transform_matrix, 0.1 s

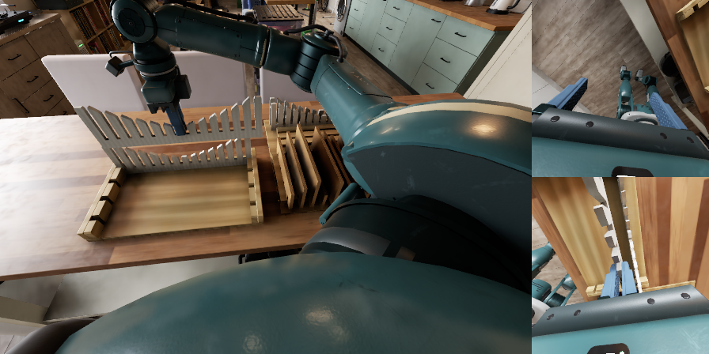R 508 -208 177, 0 -1 -100, 78 -63 0, 7. L 318 243 294, 0 0 -100, 0 -100 0, 110. Base. Head -46 49. Camera 84 -56 467, 46 -47 -75, -72 -70 0
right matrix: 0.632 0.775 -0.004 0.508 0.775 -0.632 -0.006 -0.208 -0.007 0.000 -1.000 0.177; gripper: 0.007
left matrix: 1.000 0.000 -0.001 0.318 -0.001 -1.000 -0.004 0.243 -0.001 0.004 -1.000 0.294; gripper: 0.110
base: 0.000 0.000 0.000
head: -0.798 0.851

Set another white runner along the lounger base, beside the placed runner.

right matrix: 0.632 0.775 -0.001 0.522 0.775 -0.632 -0.003 -0.167 -0.003 0.001 -1.000 0.178; gripper: 0.000
left matrix: 1.000 -0.001 0.000 0.318 -0.001 -1.000 -0.005 0.243 0.000 0.005 -1.000 0.295
